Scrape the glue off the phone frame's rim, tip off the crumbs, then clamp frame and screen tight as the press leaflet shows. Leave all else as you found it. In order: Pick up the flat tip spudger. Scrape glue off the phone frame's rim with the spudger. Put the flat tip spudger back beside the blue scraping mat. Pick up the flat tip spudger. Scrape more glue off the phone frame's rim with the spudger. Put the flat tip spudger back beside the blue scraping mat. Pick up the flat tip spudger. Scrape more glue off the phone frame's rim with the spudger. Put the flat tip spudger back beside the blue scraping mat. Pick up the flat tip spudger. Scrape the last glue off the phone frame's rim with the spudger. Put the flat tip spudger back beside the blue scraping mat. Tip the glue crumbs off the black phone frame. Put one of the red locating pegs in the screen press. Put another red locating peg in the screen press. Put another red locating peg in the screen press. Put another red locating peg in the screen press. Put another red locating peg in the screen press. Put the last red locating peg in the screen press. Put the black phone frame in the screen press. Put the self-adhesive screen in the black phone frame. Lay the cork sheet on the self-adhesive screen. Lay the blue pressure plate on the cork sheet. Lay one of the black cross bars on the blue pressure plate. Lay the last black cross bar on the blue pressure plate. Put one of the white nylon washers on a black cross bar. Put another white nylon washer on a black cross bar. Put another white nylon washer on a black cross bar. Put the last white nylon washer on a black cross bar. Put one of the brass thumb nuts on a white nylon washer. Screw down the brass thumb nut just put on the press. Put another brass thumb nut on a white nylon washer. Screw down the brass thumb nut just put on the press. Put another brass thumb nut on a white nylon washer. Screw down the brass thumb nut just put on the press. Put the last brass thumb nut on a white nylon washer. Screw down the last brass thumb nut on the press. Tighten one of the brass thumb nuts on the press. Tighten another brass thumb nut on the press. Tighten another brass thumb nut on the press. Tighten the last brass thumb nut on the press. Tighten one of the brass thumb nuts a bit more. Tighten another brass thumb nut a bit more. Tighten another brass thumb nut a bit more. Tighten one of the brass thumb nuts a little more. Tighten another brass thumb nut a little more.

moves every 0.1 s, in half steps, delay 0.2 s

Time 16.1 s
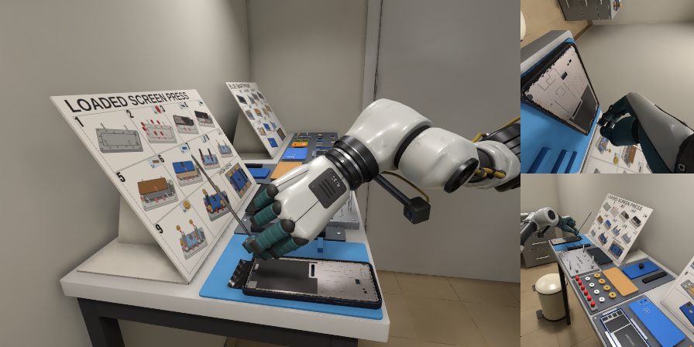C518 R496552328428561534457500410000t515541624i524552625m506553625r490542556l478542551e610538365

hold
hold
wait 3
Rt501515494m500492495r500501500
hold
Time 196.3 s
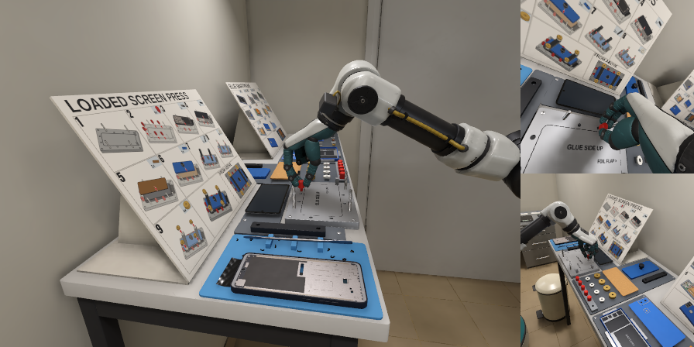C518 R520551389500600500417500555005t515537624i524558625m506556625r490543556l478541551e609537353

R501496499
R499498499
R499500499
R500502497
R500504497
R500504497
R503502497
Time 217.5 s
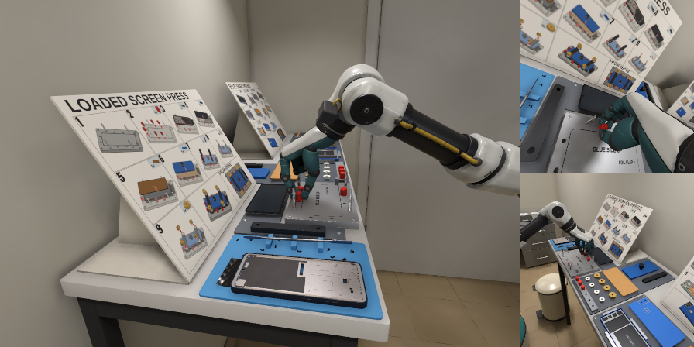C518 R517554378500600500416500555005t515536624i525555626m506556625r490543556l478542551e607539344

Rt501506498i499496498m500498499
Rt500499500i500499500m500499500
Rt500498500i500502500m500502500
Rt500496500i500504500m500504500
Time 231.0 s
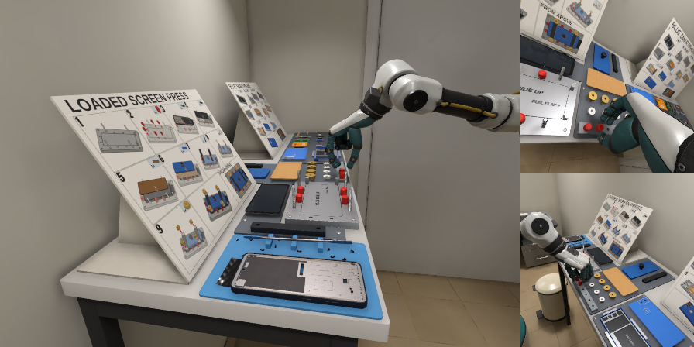C518 R551552417500600500421500561019t515530624i524564626m506564625r490541566l479539559e648524390

hold
hold
Rt500504500i500493499m500495500
hold
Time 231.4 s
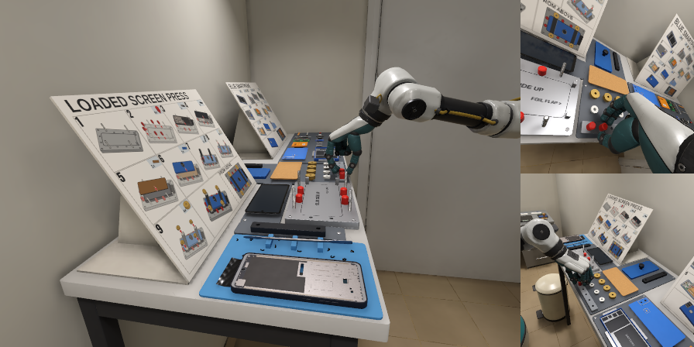C518 R551555417500600500421500562019t515530624i524564626m506564625r490541566l479539559e648526388

Rt500504500i500494500m500495500
Rt500504500i500495500m500495500
Rt500504500i500497500m500495500
Rt500499500i499500500m500494500
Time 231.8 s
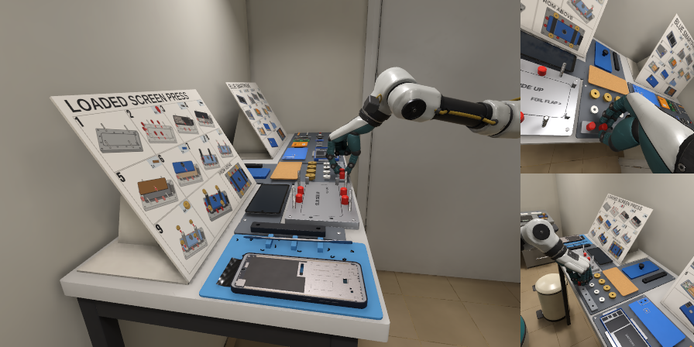C518 R551555417500600500421500562009t515534624i524558626m506559625r490541566l479539559e648526388

R503498497t500504499i499497499m500498499
Rt501510497i498494498m500497497r500500498l500500498
Rt501513496i499493498m500497497r500500497
Rt501511496m500496497l501500497
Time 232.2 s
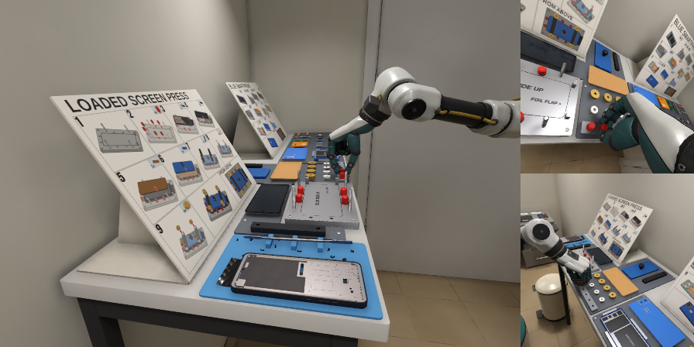C518 R551555417499600500421499562007t515534625i524557626m506556626r490541566l479539559e648526388

Rr500500497
Ri498493497m499495498r500500497l501500498
Rl500500498
Rt501511497r500500497l500500498
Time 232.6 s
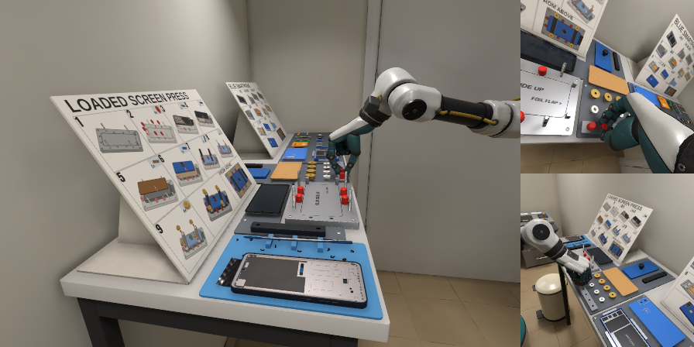C518 R551555417499600500421499562006t515536624i524556626m507557625r490541562l479539556e648526388

hold
Ri498492498m500495498r499500497l500501498
R499480493t502512496i498492497l500501498
R493452487m500494497r500501498
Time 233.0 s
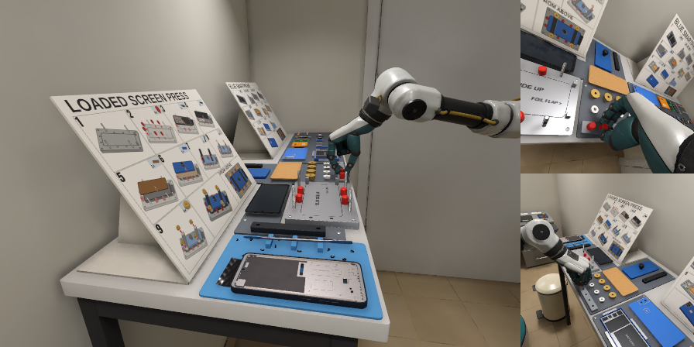C518 R551555417499600500421499562005t515536624i524556626m506556625r491540559l479540554e648526388

R479444465500498500500l500501499
R459464432t502513496l500501499
R444486410500496500500t502514495i498491497r499501499
R438492400501496499500m500494497
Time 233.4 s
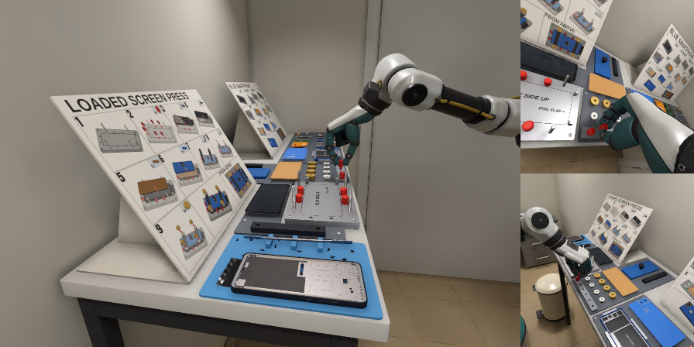C518 R548547412499600500421499561005t515536624i524556625m506556625r490541557l478541552e645526388

R441492400501496499500r500501499
R448494399500496500500r500502499
R455496398500496500500
R456496396501496501500
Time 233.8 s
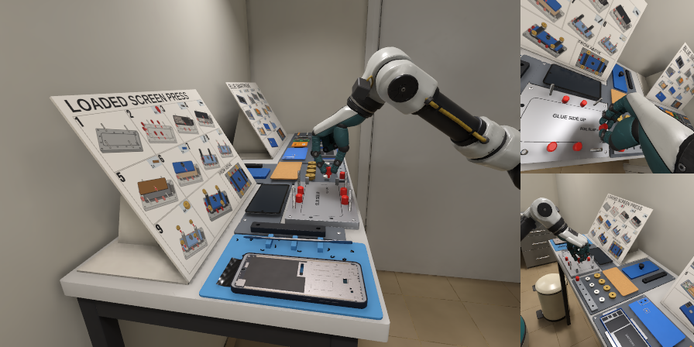C518 R535546392500600500419500559005t515536624i524556626m506556625r490542556l478541551e624539365

R456498396501496501500
R456500399500496500500
R461510413500496500500
R474522445
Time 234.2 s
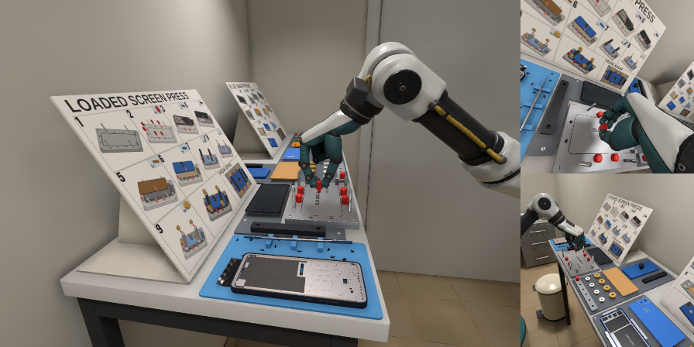C518 R525547371499600501418499557005t515536624i524556626m506556625r490543556l478541551e611543342

R487524471
R496514490
R500504494
hold
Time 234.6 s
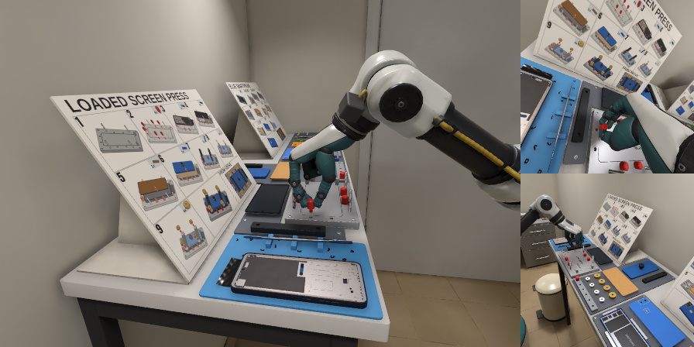C518 R520551360500600501417499555005t515536624i524556626m506556625r490543556l478541551e607543329

hold
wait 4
R501498499
R501500499
R501502499
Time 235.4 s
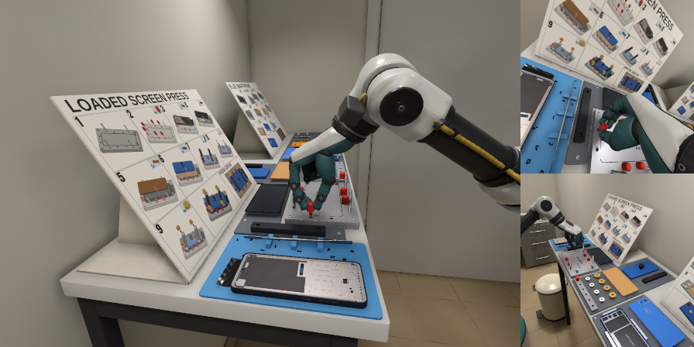C518 R520551360499600501417499555005t515536624i524556626m506556625r490543556l478541551e607543329

R500506497
R500506497
R503502497
R503500497
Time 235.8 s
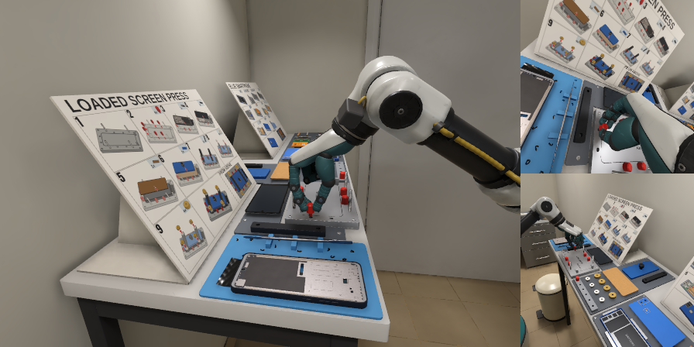C518 R519553360499600501417499555005t515536624i524556626m506556625r490543556l478541551e608543329

hold
R501500499
R501500499
R501502499
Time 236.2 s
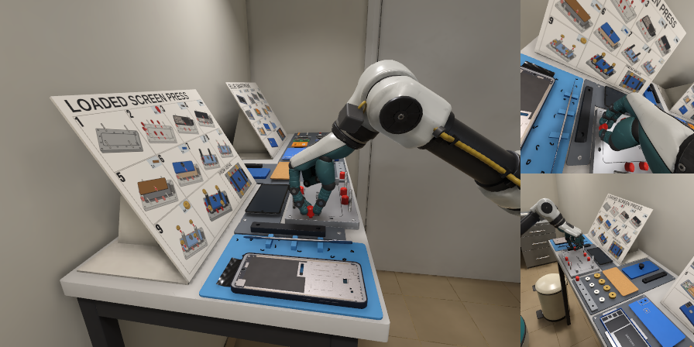C518 R520554360499600501417499555005t515536624i524556626m506556625r490543556l478541551e608544329

R501502499
R501502499t501507498i499495499m500497499
R501498499t500501500i500499500m500499500
Rt500498500i500502500m500502500
